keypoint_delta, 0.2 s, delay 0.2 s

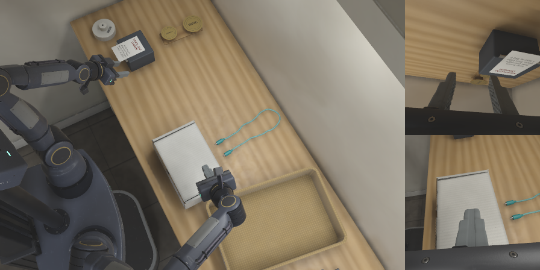R 43 1341 405, -31 62 73, 92 0 39, 0. L -269 1420 815, 52 72 46, -65 -1 76, 45. Base. Camera 1571, 2 93 36, 100 -2 0

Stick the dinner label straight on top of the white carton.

R500500500 L484506526523468515495503502 B500500500
